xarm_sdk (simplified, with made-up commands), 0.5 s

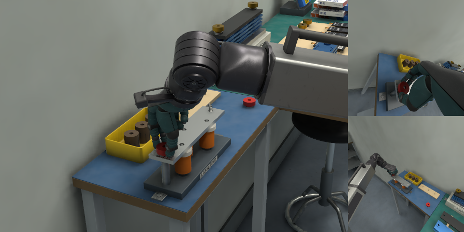R 583 412 98, 0 1 -100, 93 -38 0, 22, tips 14 29 121, 24 66 122, 6 66 122, -9 29 72, -16 30 61. Base. Camera -23 962 575, 65 -61 -45, -70 -71 -4
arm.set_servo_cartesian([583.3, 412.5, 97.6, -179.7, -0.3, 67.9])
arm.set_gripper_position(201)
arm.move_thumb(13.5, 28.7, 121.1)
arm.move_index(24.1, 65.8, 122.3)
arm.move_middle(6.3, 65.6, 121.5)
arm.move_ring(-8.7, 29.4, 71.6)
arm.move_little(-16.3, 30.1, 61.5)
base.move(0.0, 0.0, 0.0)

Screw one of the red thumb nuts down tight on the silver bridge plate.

arm.set_servo_cartesian([584.0, 412.7, 98.2, -180.3, 0.0, 44.4])
arm.set_gripper_position(73)
arm.move_thumb(19.2, 43.9, 116.0)
arm.move_index(22.8, 59.8, 121.4)
arm.move_middle(5.8, 59.9, 119.6)
arm.move_ring(-8.6, 28.7, 65.3)
arm.move_little(-16.6, 31.4, 57.1)
